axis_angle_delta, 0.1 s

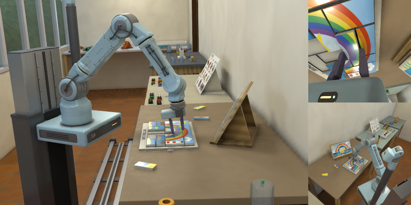R 587 49 41, 11 5 -99, 90 42 12, 34. Base. Camera 1148 -1311 532, -44 86 -25, 90 44 -4

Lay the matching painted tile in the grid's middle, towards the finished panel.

position: 0.0 0.0 -0.5; gripper: 2.4
base: 0.0 0.0 0.0
